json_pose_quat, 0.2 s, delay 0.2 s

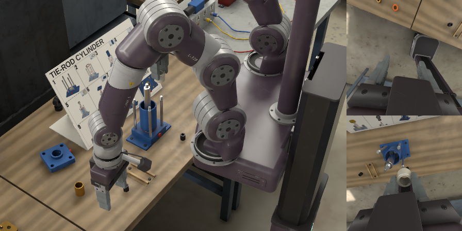R 393 -144 262, -1 -1 -100, -15 -99 1, 34. L 251 381 300, 0 -1 -100, 1 -100 1, 66. Base. Camera -247 1064 1321, 32 -66 -67, -90 -44 0
{"right": {"position": [0.393, -0.144, 0.262], "rotation": [0.004, 0.997, -0.078, -0.004], "gripper": 0.034}, "left": {"position": [0.251, 0.381, 0.300], "rotation": [0.003, 1.000, 0.003, 0.002], "gripper": 0.066}, "base": [0.000, 0.000, 0.000]}

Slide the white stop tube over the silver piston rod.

{"right": {"position": [0.421, -0.109, 0.272], "rotation": [0.000, 0.997, -0.077, -0.005], "gripper": 0.024}, "left": {"position": [0.252, 0.381, 0.300]}}
